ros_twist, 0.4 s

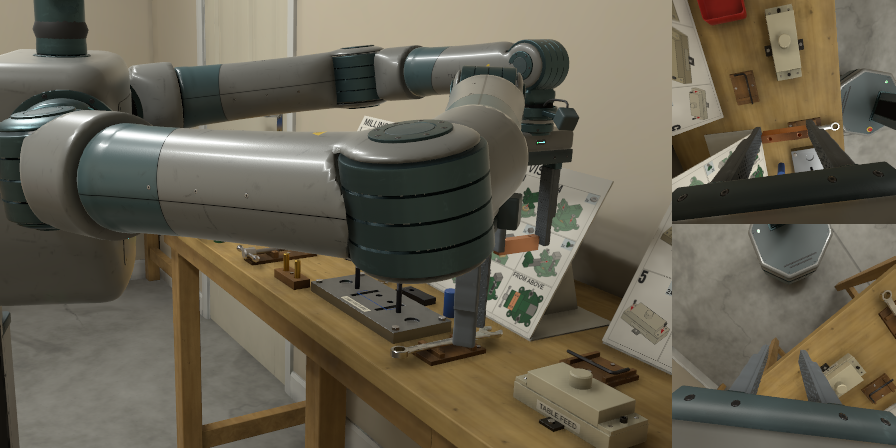R 526 -263 185, 0 1 -100, 50 86 0, 52. L 699 9 206, 0 1 -100, -95 -30 0, 75. Base. Camera 213 -1094 535, 18 95 -26, 98 -18 2

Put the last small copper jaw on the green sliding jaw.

right_twist: {linear: {x: -0.002, y: 0.008, z: 0.003}, angular: {x: 0.00, y: 0.00, z: 0.00}}
right_gripper: {position: 0.052}
left_twist: {linear: {x: -0.003, y: 0.007, z: 0.002}, angular: {x: -0.01, y: 0.00, z: 0.00}}
left_gripper: {position: 0.065}
cmd_vel: {linear: {x: -0.108, y: 0.165}, angular: {z: 0.283}}
